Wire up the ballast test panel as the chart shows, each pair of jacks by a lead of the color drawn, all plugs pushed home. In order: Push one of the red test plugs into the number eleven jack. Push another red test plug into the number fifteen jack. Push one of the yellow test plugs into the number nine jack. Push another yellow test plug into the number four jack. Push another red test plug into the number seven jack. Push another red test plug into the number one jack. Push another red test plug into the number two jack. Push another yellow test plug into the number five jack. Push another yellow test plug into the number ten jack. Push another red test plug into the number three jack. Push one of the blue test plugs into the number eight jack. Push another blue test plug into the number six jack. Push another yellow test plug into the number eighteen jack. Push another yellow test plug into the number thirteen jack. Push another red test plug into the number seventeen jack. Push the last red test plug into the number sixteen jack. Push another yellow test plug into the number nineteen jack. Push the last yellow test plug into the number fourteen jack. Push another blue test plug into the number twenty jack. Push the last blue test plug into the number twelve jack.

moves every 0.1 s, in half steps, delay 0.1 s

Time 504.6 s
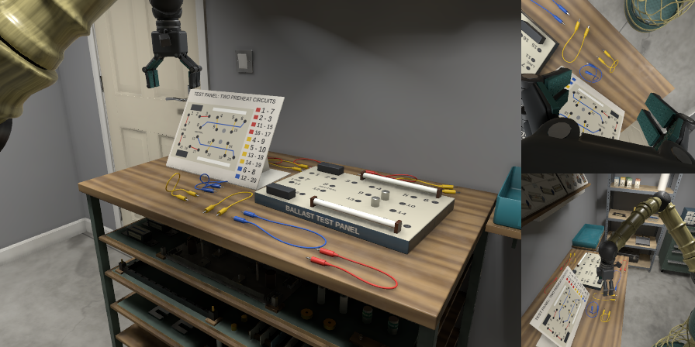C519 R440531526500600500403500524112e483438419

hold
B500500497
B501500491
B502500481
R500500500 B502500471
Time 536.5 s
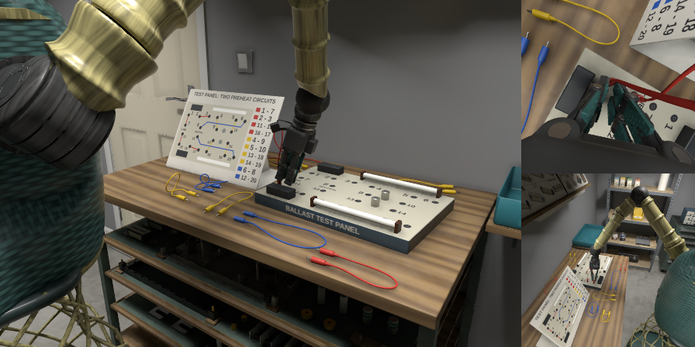C519 R517591510472595515548500588011e514437436

R497528501
hold
R497520501
hold
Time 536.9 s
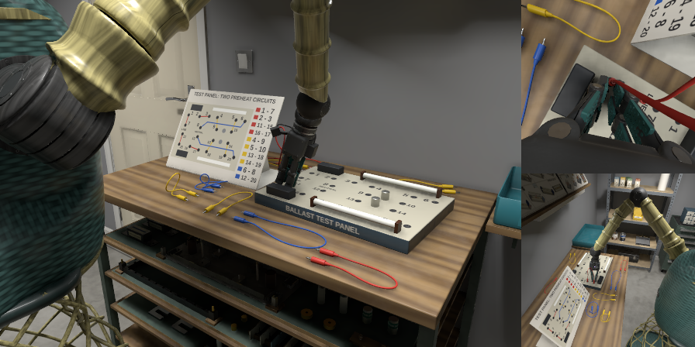C519 R517594510472595516548500588012e515439437

hold
R498512499
R498506499498500496515
hold
R497504501
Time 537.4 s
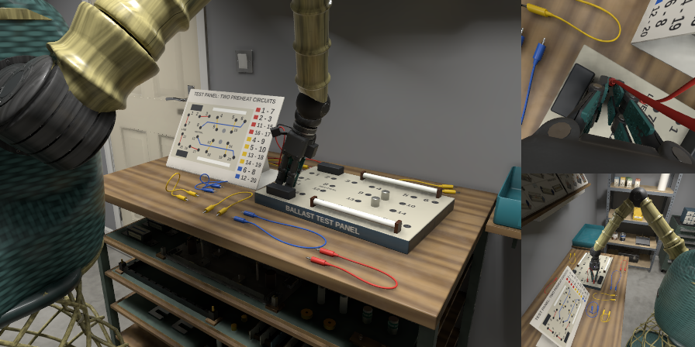C519 R517594510472595515548500588015e514439437

hold
R498498499
R504482498
R511458495
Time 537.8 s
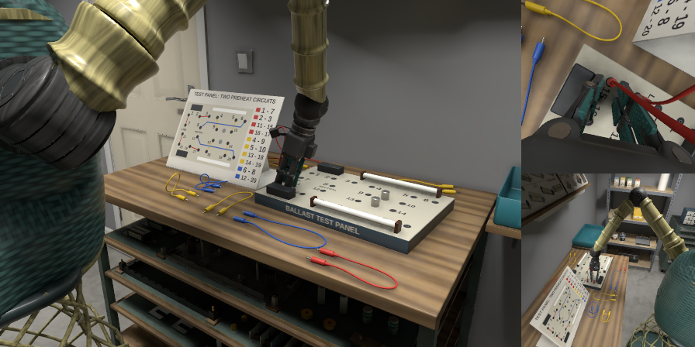C519 R517594510473595514548500588026e513438438

R519426489
R527402484
R533390483498500499500e466444442
R540390486496498495500e458446451
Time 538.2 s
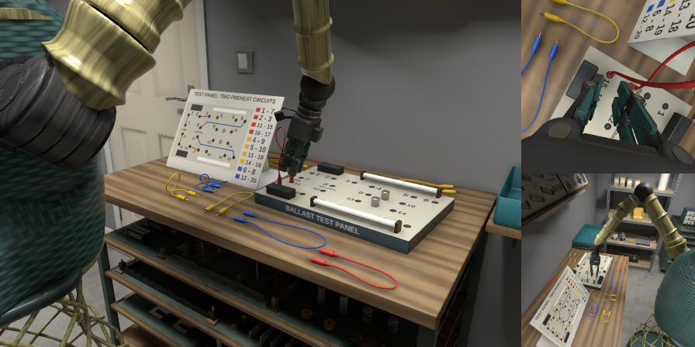C519 R521580507473595515548500588026e509429430

R559400491493496488500e450454477
R579418497490496482500e449466505
R598448504487494477500e465486532
R609478509487494477500
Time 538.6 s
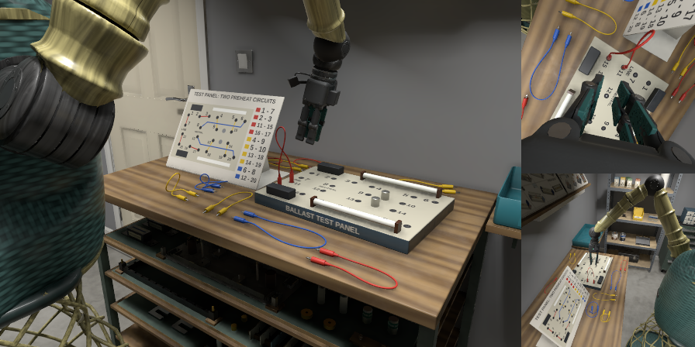C519 R534558505481598511546499589026e499419424

R615506514487494477500
R616520516488494475500
R613524517489494473500
R613522517489494473500
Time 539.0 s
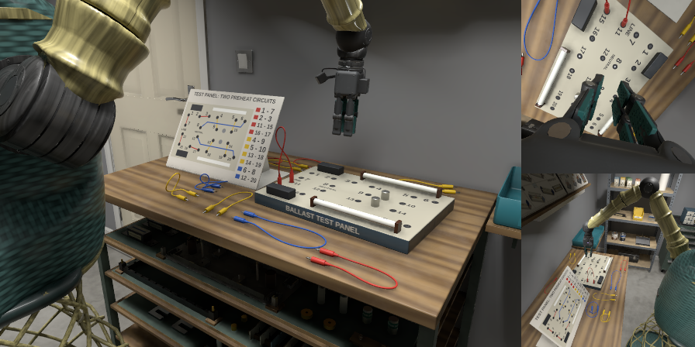C519 R558557507497600501542500591026e498424436

R613524517489494473500
R613526517490494472500e513552564
R611526518490494472500
R612524516491492473500
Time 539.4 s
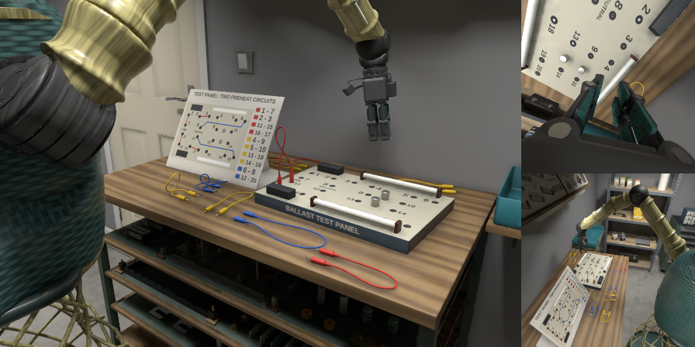C519 R583562511516599493538501593026e501434449

R612526519492492473500
R612528519493494471500
R610528518491494470500
R610526518493492471500
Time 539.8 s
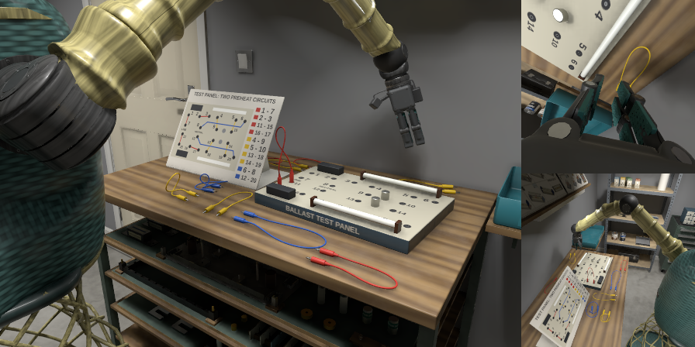C519 R607567514534593488534500594026e505448461

R609526517492492473500
R603530515492494473500
R577544514494494477500e517580535
R547552512496494481500e509566530
